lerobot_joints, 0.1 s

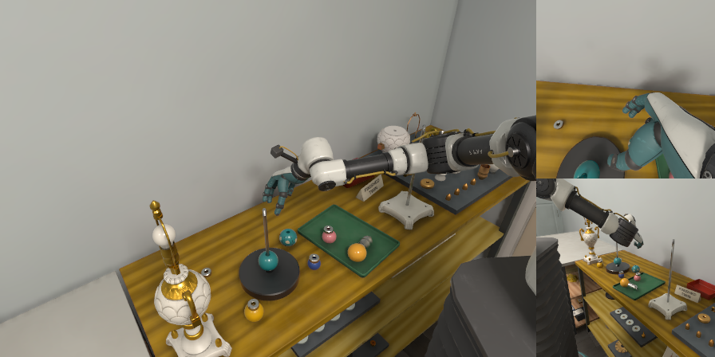R joints -8 57 100 32 -61 100, 446 -531 186, 40 33 -86, 31 -93 -22, 74, tips 15 2 124, 24 91 125, 7 91 125, -10 40 66, -22 39 60. Torso joints 443. Base. Camera 438 282 855, 2 -82 -58, -100 2 -6
{"j1.pos": -7.9, "j2.pos": 57.2, "j3.pos": 99.9, "j4.pos": 31.6, "j5.pos": -60.8, "j6.pos": 99.6, "grip.pos": 78, "thumb_x.pos": 15.2, "thumb_y.pos": 1.9, "thumb_z.pos": 124.4, "index_x.pos": 23.6, "index_y.pos": 91.4, "index_z.pos": 125.5, "middle_x.pos": 6.7, "middle_y.pos": 91.3, "middle_z.pos": 125.3, "ring_x.pos": -9.8, "ring_y.pos": 40.0, "ring_z.pos": 65.8, "little_x.pos": -21.5, "little_y.pos": 38.6, "little_z.pos": 59.7, "t1.pos": 442.9, "forward.pos": 0.0, "left.pos": 0.0, "turn_left.pos": 0.0}

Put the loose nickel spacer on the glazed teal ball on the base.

{"j1.pos": -9.4, "j2.pos": 58.6, "j3.pos": 100.9, "j4.pos": 31.7, "j5.pos": -60.1, "j6.pos": 101.3, "grip.pos": 78, "thumb_x.pos": 15.2, "thumb_y.pos": 1.4, "thumb_z.pos": 124.3, "index_x.pos": 23.5, "index_y.pos": 92.1, "index_z.pos": 125.3, "middle_x.pos": 6.2, "middle_y.pos": 91.6, "middle_z.pos": 125.3, "ring_x.pos": -9.8, "ring_y.pos": 39.9, "ring_z.pos": 65.7, "little_x.pos": -21.3, "little_y.pos": 38.6, "little_z.pos": 59.8, "t1.pos": 442.9, "forward.pos": 39.3, "left.pos": 4.3, "turn_left.pos": 6.2}
